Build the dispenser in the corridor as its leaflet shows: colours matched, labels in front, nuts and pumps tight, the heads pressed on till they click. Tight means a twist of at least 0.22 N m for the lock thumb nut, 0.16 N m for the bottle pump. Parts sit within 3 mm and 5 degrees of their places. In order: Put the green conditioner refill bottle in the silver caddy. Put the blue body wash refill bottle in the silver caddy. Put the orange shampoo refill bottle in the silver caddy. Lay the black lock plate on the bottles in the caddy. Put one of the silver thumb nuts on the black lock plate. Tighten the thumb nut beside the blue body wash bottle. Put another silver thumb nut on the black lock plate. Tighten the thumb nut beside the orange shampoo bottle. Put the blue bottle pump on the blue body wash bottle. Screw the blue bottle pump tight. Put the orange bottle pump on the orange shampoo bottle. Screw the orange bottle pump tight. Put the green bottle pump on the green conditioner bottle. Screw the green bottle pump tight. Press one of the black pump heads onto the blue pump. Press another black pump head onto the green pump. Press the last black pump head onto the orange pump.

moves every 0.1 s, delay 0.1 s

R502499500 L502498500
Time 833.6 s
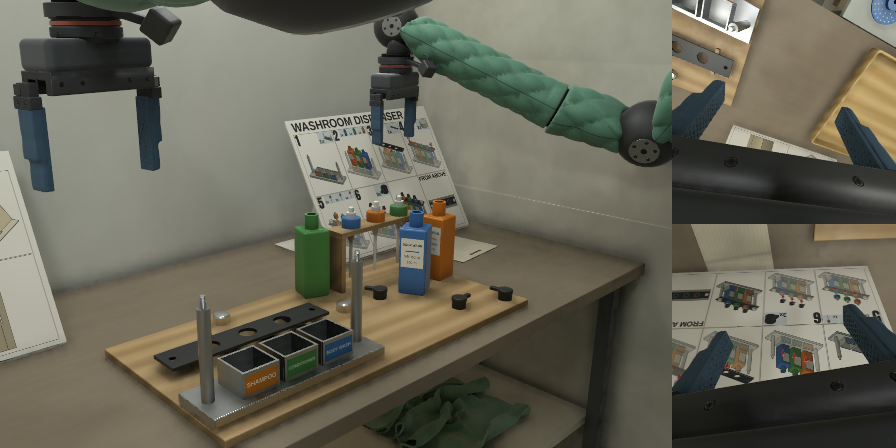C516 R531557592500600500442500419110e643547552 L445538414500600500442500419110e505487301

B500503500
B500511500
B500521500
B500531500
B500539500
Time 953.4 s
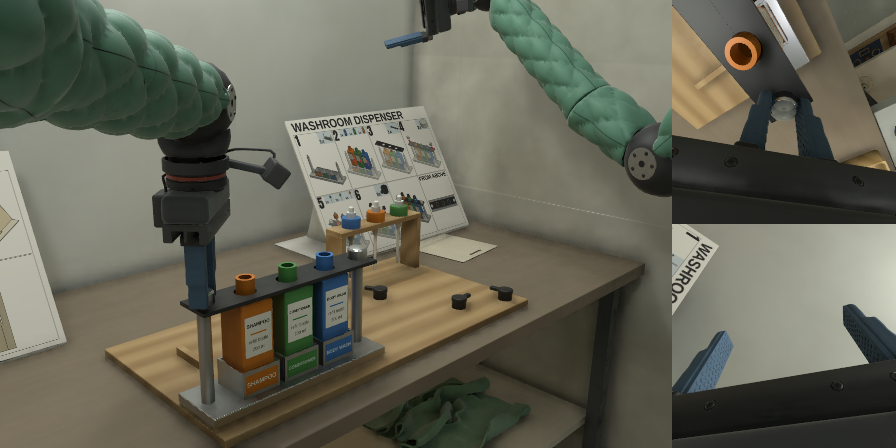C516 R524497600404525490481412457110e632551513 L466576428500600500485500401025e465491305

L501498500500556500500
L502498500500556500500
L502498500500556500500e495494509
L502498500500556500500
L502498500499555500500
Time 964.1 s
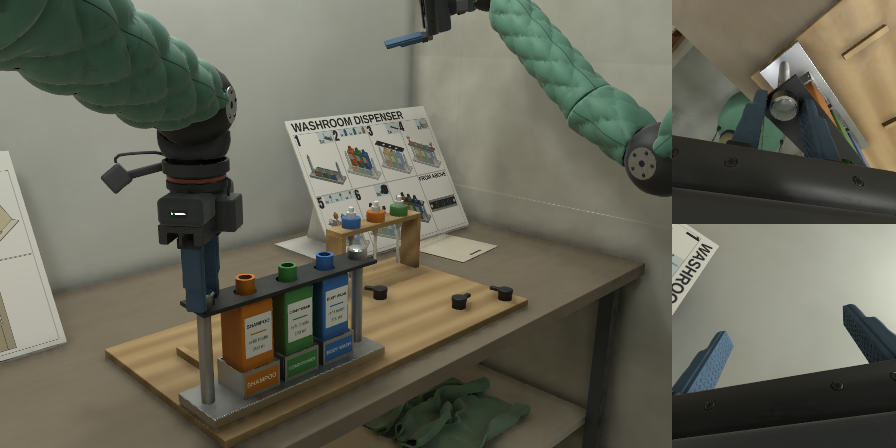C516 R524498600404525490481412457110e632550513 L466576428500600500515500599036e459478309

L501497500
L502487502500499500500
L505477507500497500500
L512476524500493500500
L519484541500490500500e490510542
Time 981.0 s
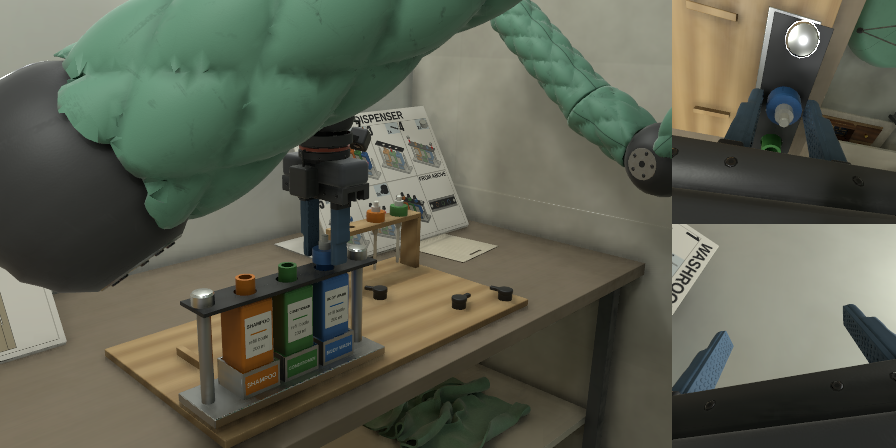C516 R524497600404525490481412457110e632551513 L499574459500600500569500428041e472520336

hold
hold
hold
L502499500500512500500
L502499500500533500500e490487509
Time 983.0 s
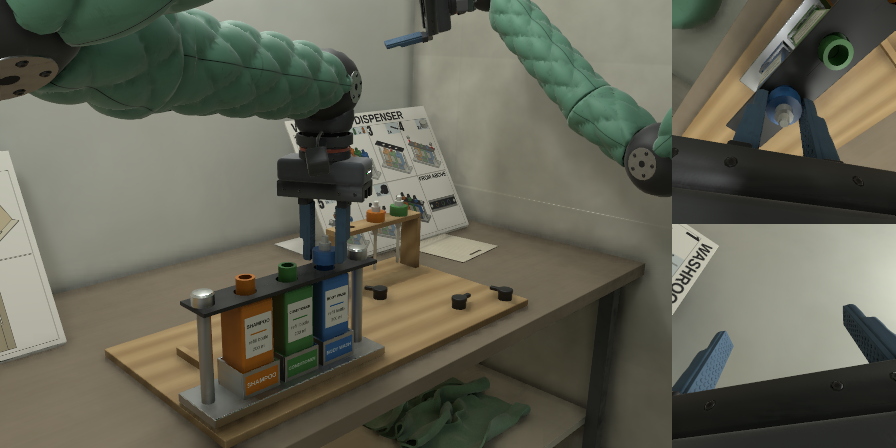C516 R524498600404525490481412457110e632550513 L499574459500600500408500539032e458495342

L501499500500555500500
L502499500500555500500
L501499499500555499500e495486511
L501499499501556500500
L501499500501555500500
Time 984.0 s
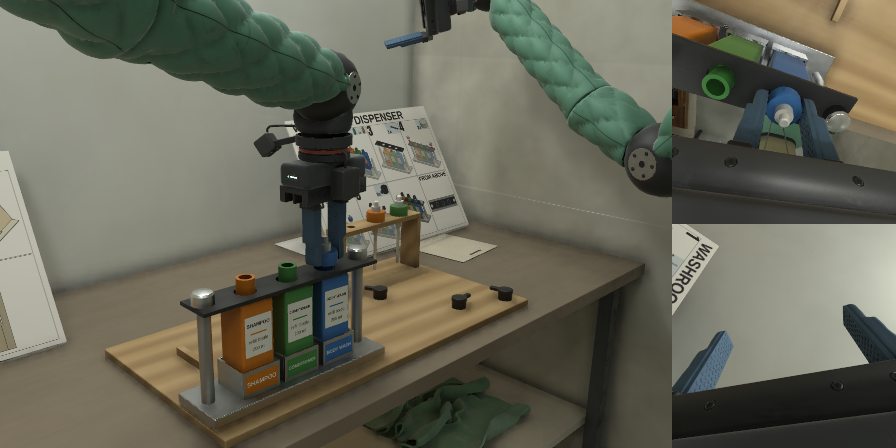C516 R524498600404525490481412457110e632551513 L499575459500600499572500569032e453480348

L501499500500555499500
L501499500500544499500
L502499500500523500500
hold
hold
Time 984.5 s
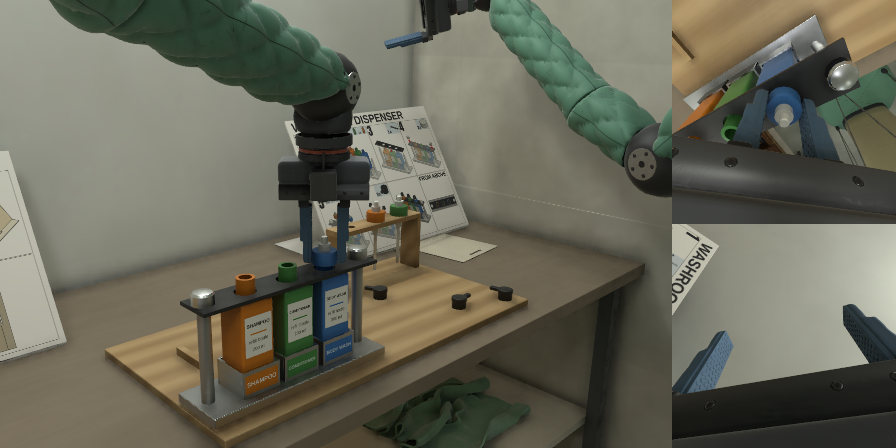C516 R524498600404525490481412457110e632551513 L499575459500600499600500498032e451475352

hold
L501498500501500499514
L501498500501500500509
L501499500500500500500
L502499500
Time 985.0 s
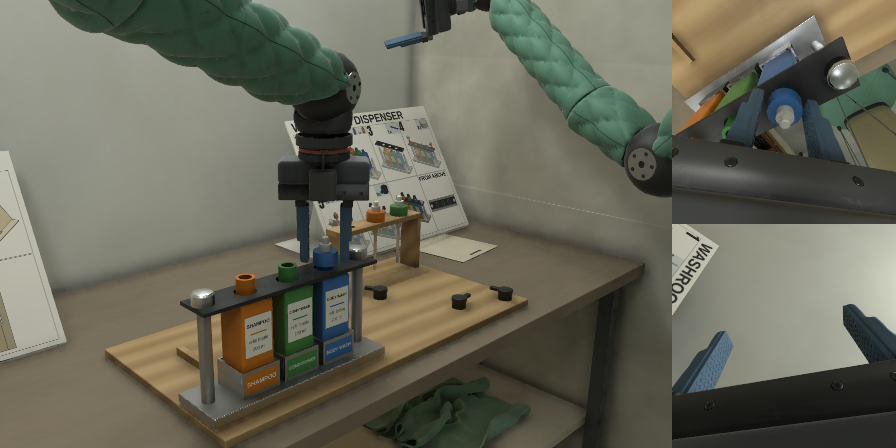C516 R524498600404525490481412457110e632551513 L499575459500600500600500498044e451475351

L502499499500488500500
L502498499500467500500
L501499499500451500500
L501499500500446500500e503513499
L501499500500446501500
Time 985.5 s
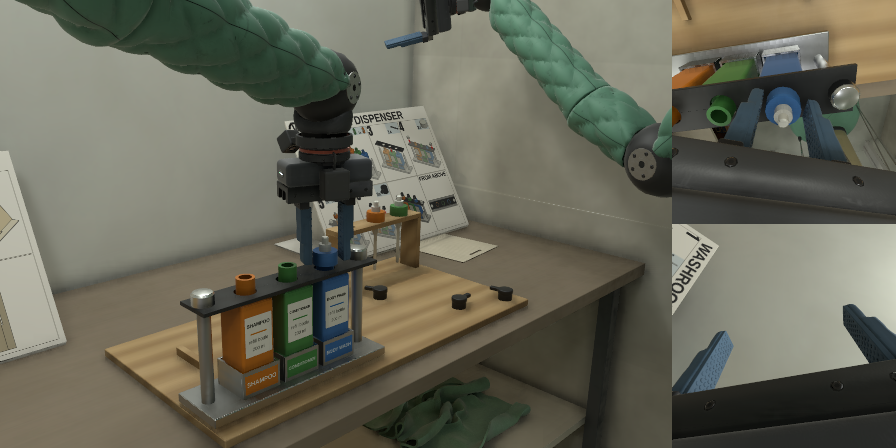C516 R524498600404525490481412457110e632551513 L499575459501600499589500545041e452478349

L501498500500444501500
L502499500500444500500
L502499499500445500500
L501499499499444500500e505515500
L501499500499445500500
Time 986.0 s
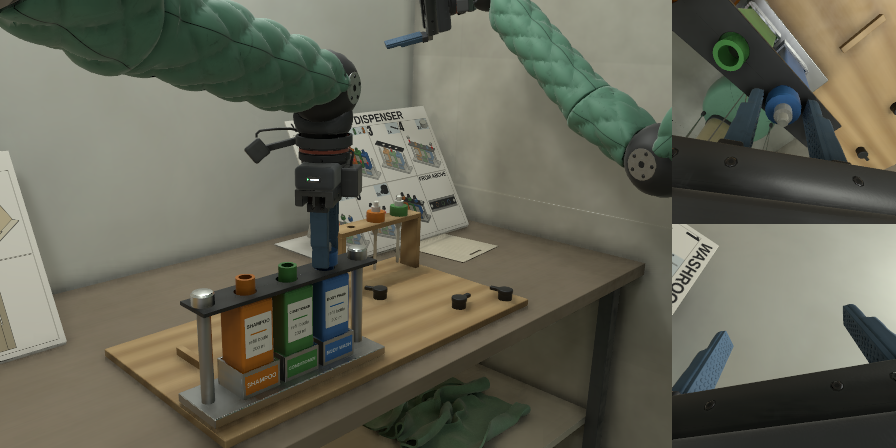C516 R524498600404525490481412457110e632551513 L499575459501600500512500599041e454485346

L501499500500445501500
L502499500500446501500
L501498499500445501500e505514500
L501499500500444500500
L501499500500444500500
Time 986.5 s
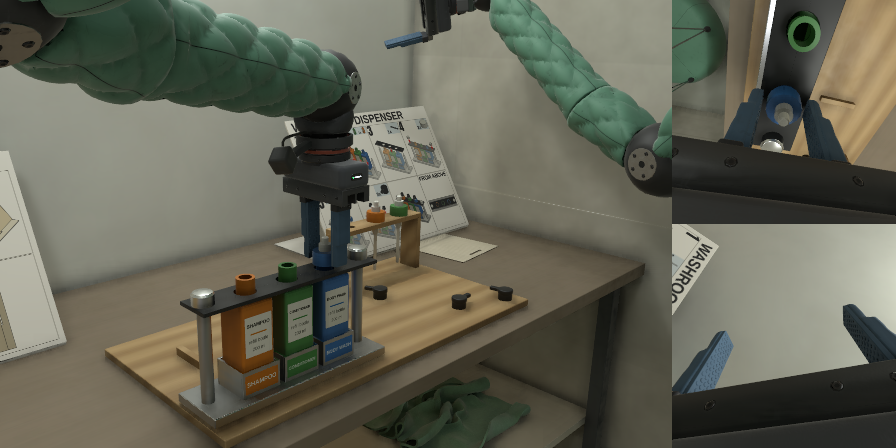C516 R524498600404525490481412457110e632551513 L499574459500600500425500566041e457492343

L502499499500445500500
L502499499500446500500e506514500
L501499500499444500500
L501499500499444501500
L502499500500444501500
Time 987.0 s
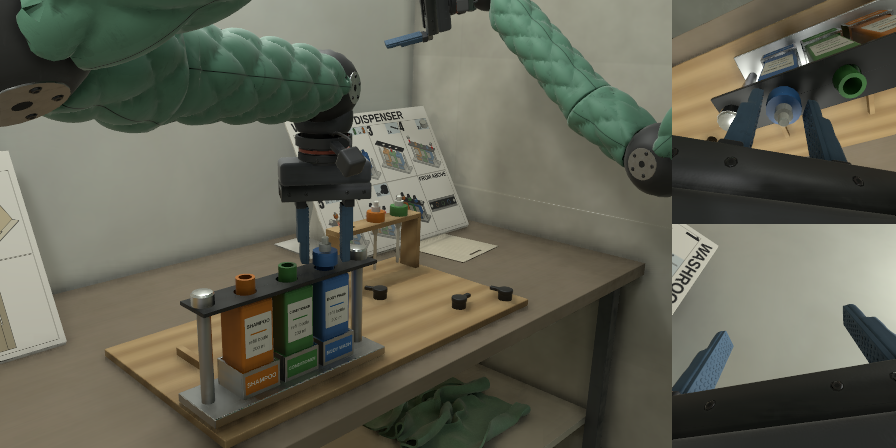C516 R524497600404525490481412457110e632551513 L499575459501600500404501473041e460499340

L502498500500446501500
L501498500500446500500e508516501
L501499500500445500500
L501499500500444500500
L502499499500445501500
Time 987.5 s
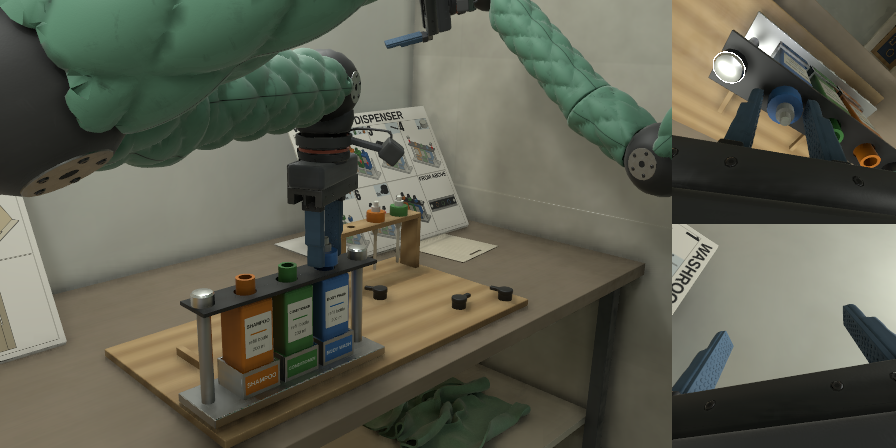C516 R524497600404525490481412457110e632551513 L499575459500600500469500405041e464508338

L501499499500445501500e510518501
L501499499500444501500
L501499500500445500500
L502499500500456500500
L502499500500477500500
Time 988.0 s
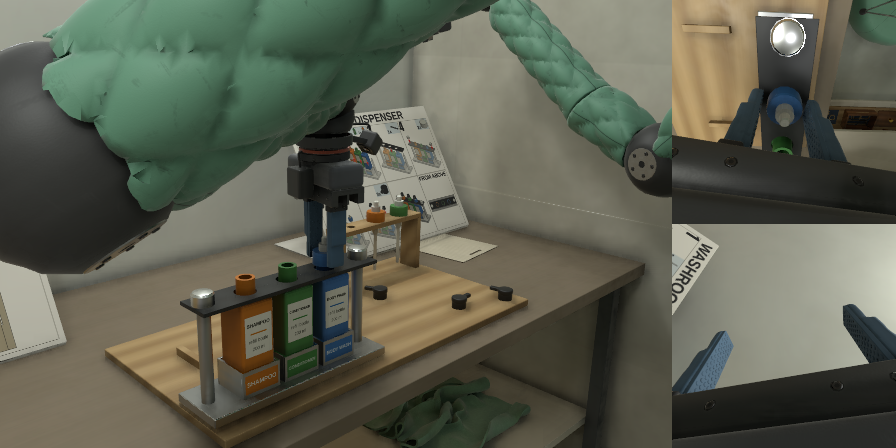C516 R524498600404525490481412457110e632551513 L499575459501600500561499420041e470518336

hold
L501498500500499501500
L501498500500500501460
hold
hold
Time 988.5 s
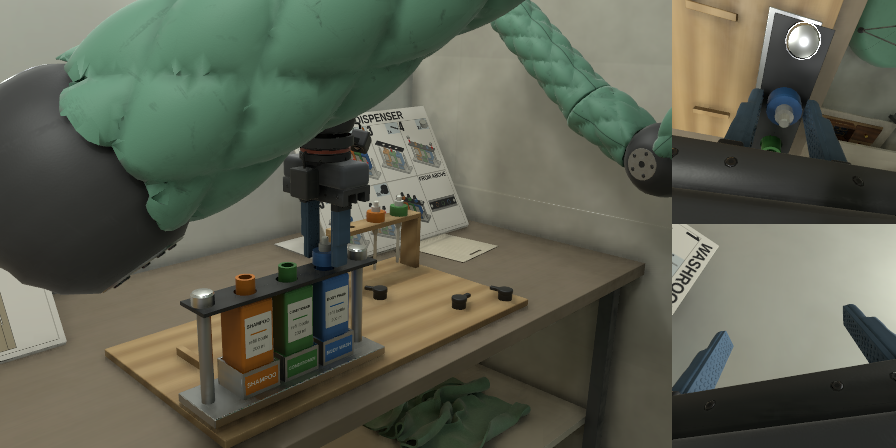C516 R524498600404525490481412457110e632551513 L499575459500600500569500428041e472521336

L501499499
hold
hold
L501499500500512500500e495494507
L501499500500534500500
L501499500500550500500
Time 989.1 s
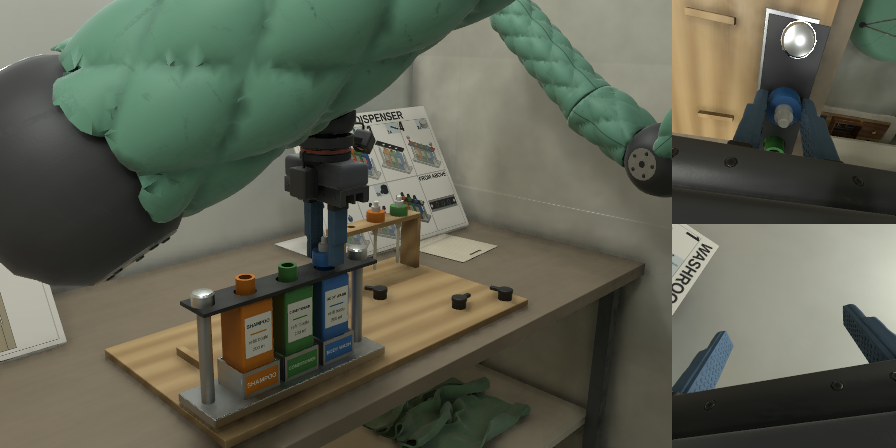C516 R524497600404525490481412457110e632551513 L499575459500600500561500421032e471519336

L501499500500557500500e488481509
L501499500500557500500
L501499500500558500500
L501499500500558500500e489482509
L501499500500557500500
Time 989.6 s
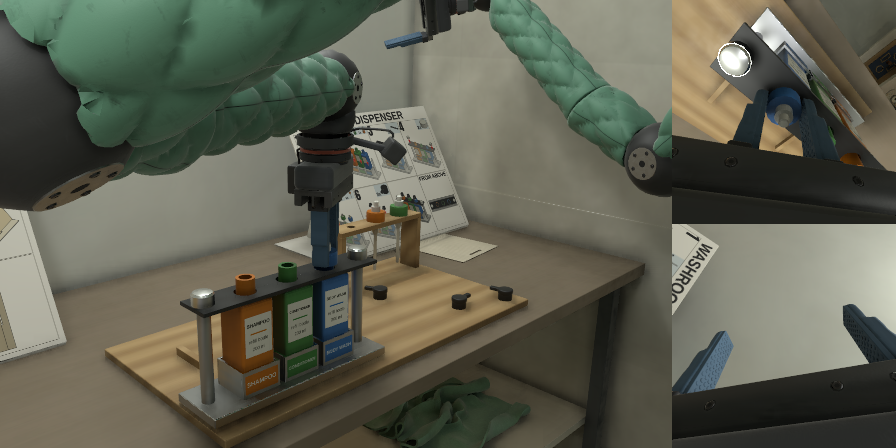C516 R524498600404525490481412457110e632550513 L499575459500600500465500406032e465510338

L501499500500557500500
L501499500500558500500
L501499500500557500500e491484510
L501499500500558500500
L502499500500558500500
